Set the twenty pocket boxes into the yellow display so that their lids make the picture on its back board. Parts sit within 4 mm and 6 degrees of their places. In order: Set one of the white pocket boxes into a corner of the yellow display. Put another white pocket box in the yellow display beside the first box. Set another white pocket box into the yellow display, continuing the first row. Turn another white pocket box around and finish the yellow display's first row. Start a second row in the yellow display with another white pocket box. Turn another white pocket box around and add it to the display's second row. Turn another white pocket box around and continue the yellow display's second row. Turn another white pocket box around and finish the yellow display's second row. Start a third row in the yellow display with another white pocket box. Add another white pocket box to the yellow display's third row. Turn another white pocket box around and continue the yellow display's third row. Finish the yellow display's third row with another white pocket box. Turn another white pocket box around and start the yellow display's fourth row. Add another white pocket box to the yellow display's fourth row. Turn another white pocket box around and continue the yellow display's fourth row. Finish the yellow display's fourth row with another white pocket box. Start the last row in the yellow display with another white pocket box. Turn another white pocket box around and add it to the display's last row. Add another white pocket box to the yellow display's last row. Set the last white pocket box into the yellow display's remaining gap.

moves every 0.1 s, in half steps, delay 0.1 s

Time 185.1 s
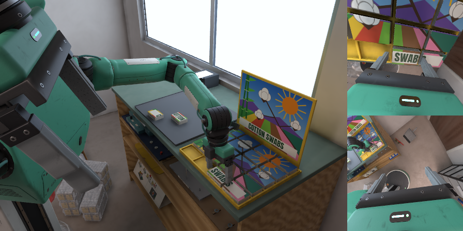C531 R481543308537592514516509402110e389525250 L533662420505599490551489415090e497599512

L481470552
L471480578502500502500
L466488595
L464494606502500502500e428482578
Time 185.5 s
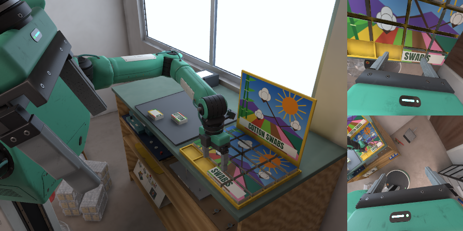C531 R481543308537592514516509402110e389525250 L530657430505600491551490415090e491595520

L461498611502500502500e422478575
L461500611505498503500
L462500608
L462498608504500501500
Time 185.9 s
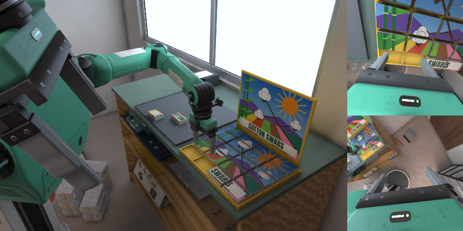C531 R481543308537592514516509402110e389525250 L522656453503600493551493415090e475591537

L461498611504500501500
L460500609505500503500
L460500609
L462498608504500501500
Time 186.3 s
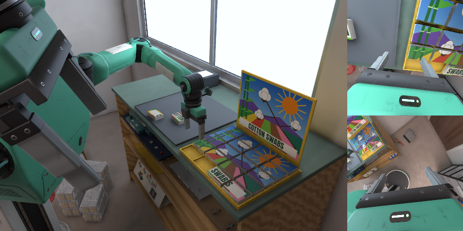C531 R481543308537592514516509402110e389525250 L514656476502600496552495415090e454587548

L463498610504500501500
L460500609504500501500
L462500606504498501500
L465502598
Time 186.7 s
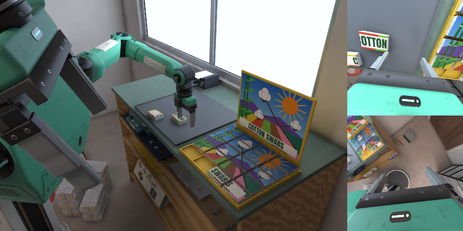C531 R481543308537592514516509402110e390525250 L506656499501600498552497414090e433582555

L470502584502500502500
L478502559502500502500
L486502535
L493502516
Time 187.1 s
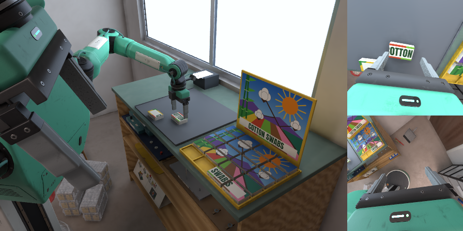C531 R481543308537592514516508402110e390525250 L501657516500600499552499415090e420578556

hold
hold
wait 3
L499496496
hold
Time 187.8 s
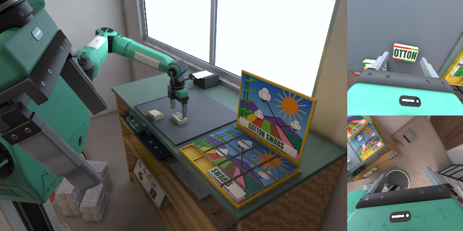C531 R481543308537592514516508402110e390525250 L500657518500600500552500415090e419578556

hold
hold
L498514498
L498530498
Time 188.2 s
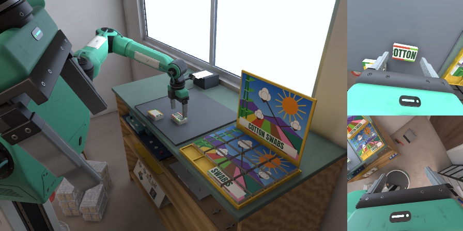C531 R481543308537592514516508402110e390525250 L500657518500600500552500415090e419578556

L498534498
L498528500
L498516500
hold
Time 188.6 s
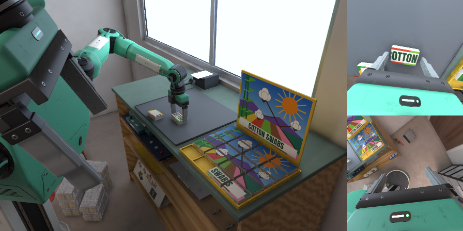C531 R481543308537592514516508402110e390525250 L500664518500600500552500415090e421578556

hold
L498498498502500500497
hold
L498498498500500500497
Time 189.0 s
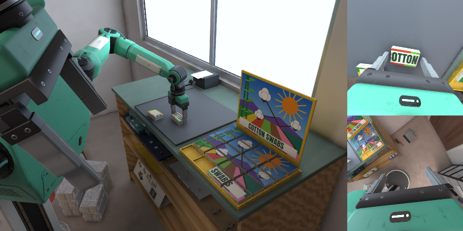C531 R481543308537592514516508402110e390525250 L500664518500600500552500415088e421578556

hold
L498498500500500500497
hold
L500498500500500500497
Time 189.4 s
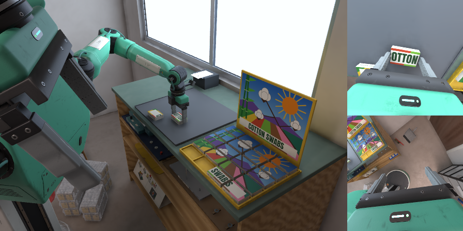C531 R481543308537592514516508402110e390525250 L500664518500600500552500415082e421578556

hold
L498498498500500500497
hold
L498498500500500500497
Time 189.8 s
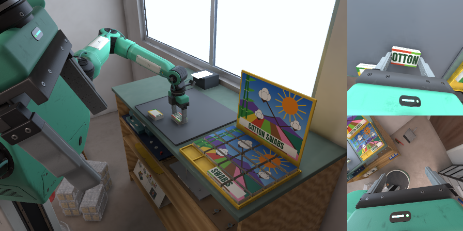C531 R481543308537592514516508402110e390525250 L500665518500600500552500415076e421578556

hold
L498494498500500500497
L497476496e492508503
L501456492e492504499
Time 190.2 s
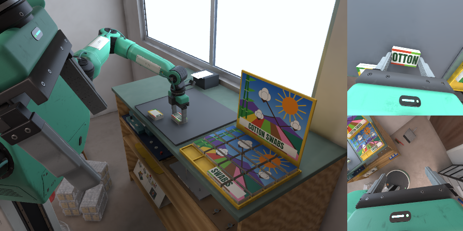C531 R481543308537592514516508402110e390525250 L500664518500600500552500415075e421578556

L506452475500500498500e502506502
L512460451499500496500e520506498
L520472427
L525484410499500496500
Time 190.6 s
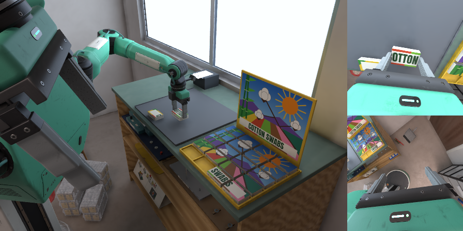C531 R481543308537592514516508402110e390525250 L501656513501600500552499415074e422580556

L527494400499500494500
L527498398499500494500
L527498400499500494500
L527496398497500492500
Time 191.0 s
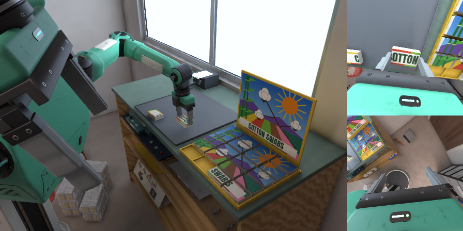C531 R481543308537592514516508402110e390525250 L507654493504600500552497415074e437583554

L527498398497500492500
L527498398499502494500
L527498398499502494500
L527498400497500494500e593514451
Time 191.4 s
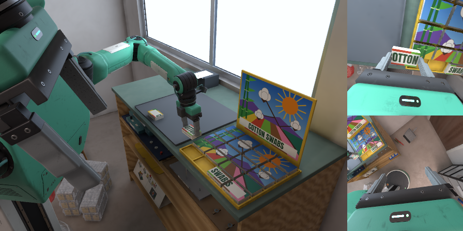C531 R481543308537592514516508402110e390525250 L513654472509600499552494415074e456587548

L527500400497500494500e592512445
L527500402499500494500e589516440
L523504411499500494500
L519506422
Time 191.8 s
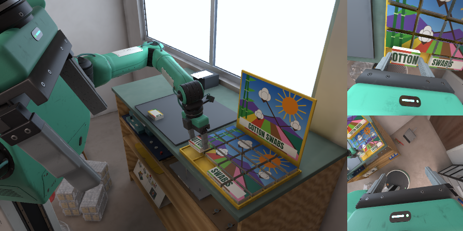C531 R481543308537592514516508402110e389525250 L519654451513599498552491415074e475591536

L515506445497500496500
L508504466
L501502486
L499498496500500498500
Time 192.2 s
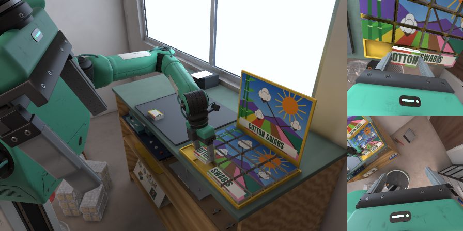C531 R481543308537592514516509402110e389525250 L523656438515599497551490415074e485594527

hold
hold
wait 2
L498500502
L497500505
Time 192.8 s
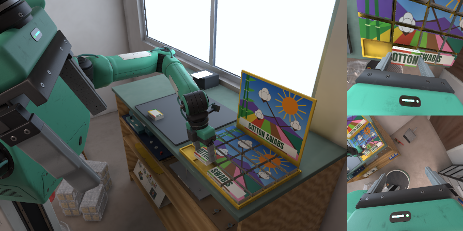C531 R481543308537592514516509402110e389525250 L523656437516599497551489415074e485594527

hold
hold
hold
L498514498
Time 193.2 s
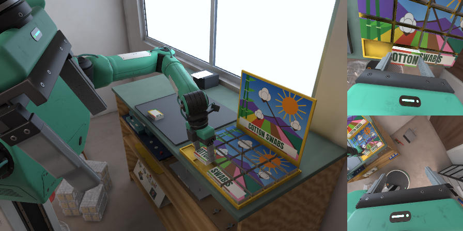C531 R481543308537592514516509402110e389525250 L523656438516599497551489415074e485594527

L496528499502502502500
L496526501
L498514500
L494508501
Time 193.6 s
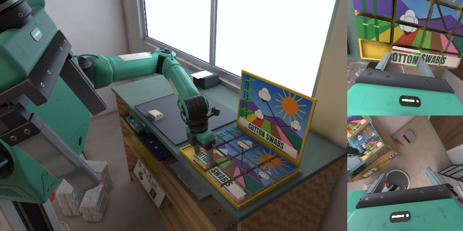C531 R481543308537592514516509402110e389525250 L522660438515599498551490414074e485596526

L492508501498500502500
L494510503494500511500
L501512504487502521516
L500508502491502516500
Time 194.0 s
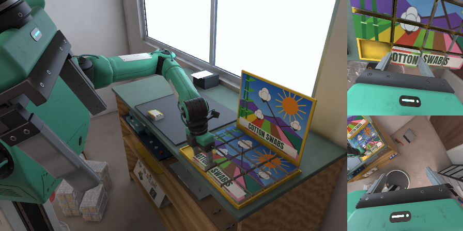C531 R481543308537592514516509402110e389525250 L522662438511599496551490415074e485597527

hold
hold
L498494500
L496482503
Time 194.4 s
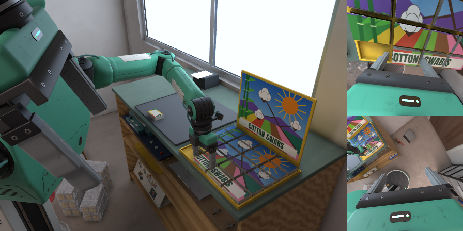C531 R481543308537592514516509402110e389525250 L522664438504600492551491415090e484597527

L495468507
L486466525
L475470545
L461480566500498502500
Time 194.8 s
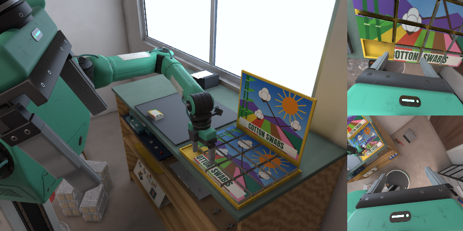C531 R481543308537592514516509402110e389525250 L521659440505600492551491415090e482595530

L453488579502498502500
L449496588502498502500
L449500590502498502500
L449500590504498501500
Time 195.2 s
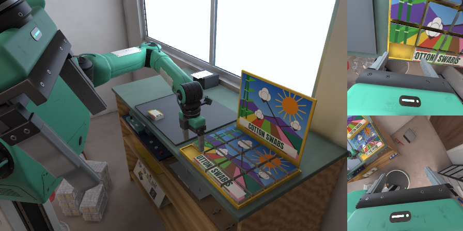C531 R481543308537592514516509402110e389525250 L512656456504600493552492415090e467591541

L447498591
L447498591502500502500
L447500591503498504500
L447500593505498503500
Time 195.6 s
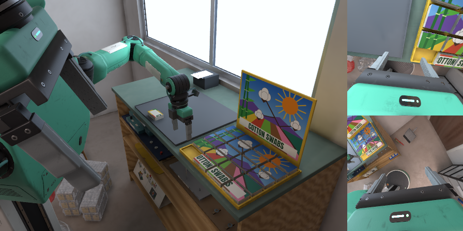C531 R481543308537592514516509402110e390525250 L501656475503600494553493415090e445586552

L447498591
L447498591502498502500e395470513
L447498591504498501500e394474507
L447498591504498501500
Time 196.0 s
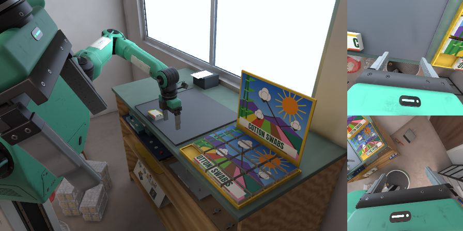C531 R481543308537592514516509402110e390525250 L490656494502600496554496416090e422579556

L447500591
L447500591502498502500
L449500588502498502500
L451502580504498501500e428482482
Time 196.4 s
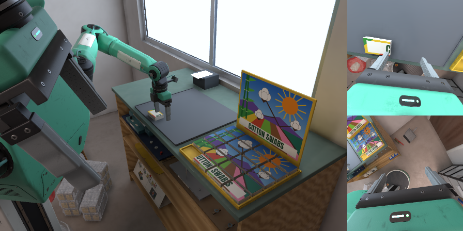C531 R481543308537592514516509402110e390525250 L480656513501600498555498417090e401572555

L458504570
L470502550502500502500
L481500532
L490500512
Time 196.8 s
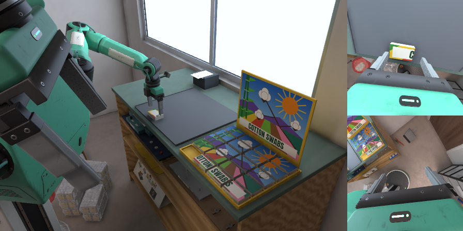C531 R481543308537592514516508402110e390525250 L471657528500600500556499417090e388569552

L496500503
hold
hold
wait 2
L498498498
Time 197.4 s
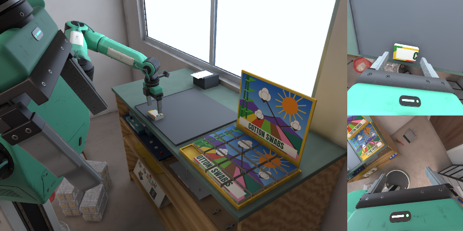C531 R481543308537592514516508402110e390525250 L470657529500600500556500417090e387568551

L497498496
hold
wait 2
L500514498
L500528498
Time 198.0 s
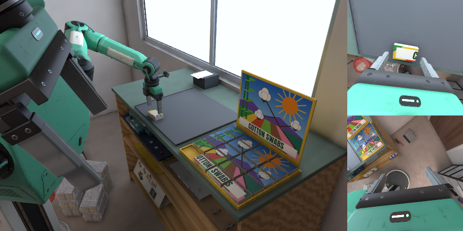C531 R481543308537592514516508402110e390525250 L470657529500600500556500417090e387568551

L498534500
L498528500
L498516498
L498504498
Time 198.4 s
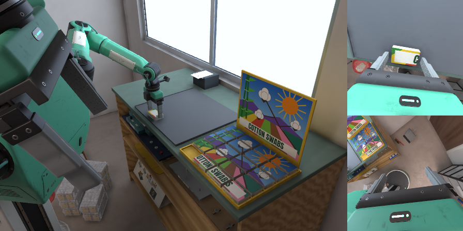C531 R481543308537592514516508402110e390525250 L470664529500600500556500417090e390568552

hold
L498498500500500500497
hold
L500498498500500500497
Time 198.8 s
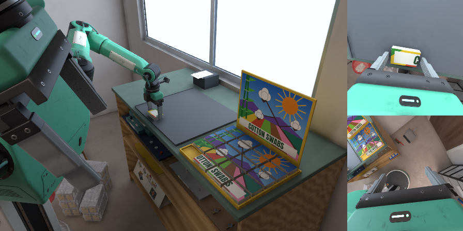C531 R481543308537592514516508402110e390525250 L470665529500600500556500417087e391568552

L498498498
L498498498500500500497
hold
L498498500500500500497
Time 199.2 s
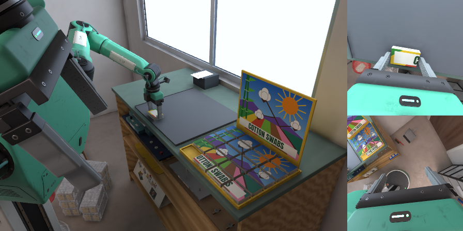C531 R481543308537592514516508402110e390525250 L470665529500600500556500417081e391568552

L498498500
L498498500500500500497
hold
L498498498500500498497
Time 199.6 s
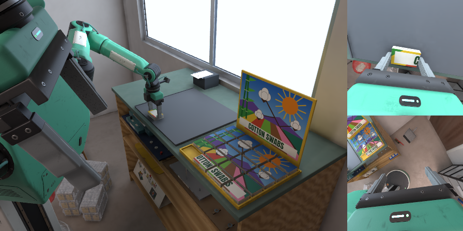C531 R481543308537592514516508402110e390525250 L470665529500600500556500417076e391568552

hold
L498494498500500500497
L500476498e492502499
L503458493e485506497
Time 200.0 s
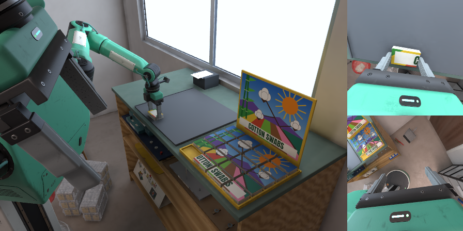C531 R481543308537592514516508402110e390525250 L470664529500600500556500417075e390568552

L512452476500500498500
L521460456499500496500
L535470435
L545486421499502496500
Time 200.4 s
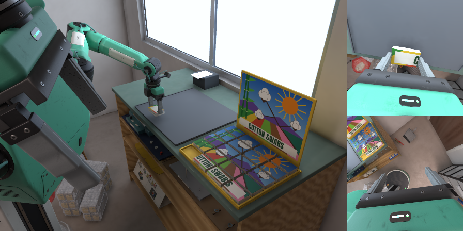C531 R481543308537592514516508402110e390525250 L473656524501600500556499417074e390569552

L551494412499502494500
L551498408499502492500
L548498406
L548498406499502494500
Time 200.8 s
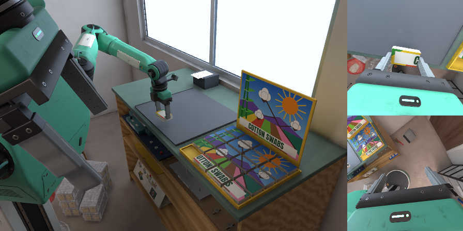C531 R481543308537592514516508402110e390525250 L483654506505600499555497416074e406574556

L551498408499502492500
L550498406497502492500
L548498406497502494500
L549498408499502494500e618530477
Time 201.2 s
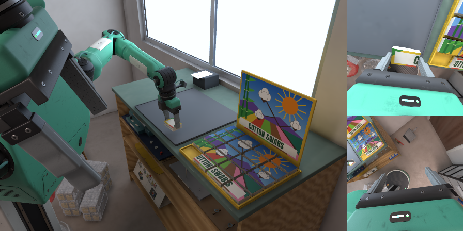C531 R481543308537592514516508402110e390525250 L494654487509600498553494416074e429581556

L551500408499502494500e616524469
L551500408499502494500
L544504415497502494500
L536506429497502494500
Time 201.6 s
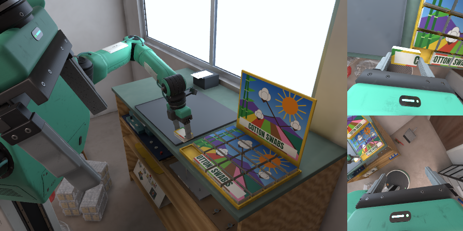C531 R481543308537592514516508402110e390525250 L505654468512599498552492415074e453587549

L524506451499500496500
L515504469
L506500487500500498500
hold
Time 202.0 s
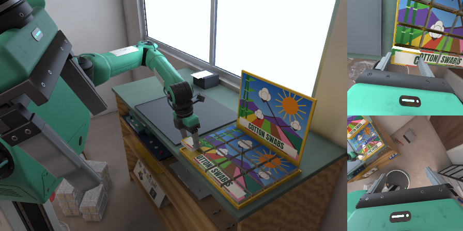C531 R481543308537592514516509402110e389525250 L511656456515599497551490415074e466591542

L498498500
hold
L498502500
L498516500
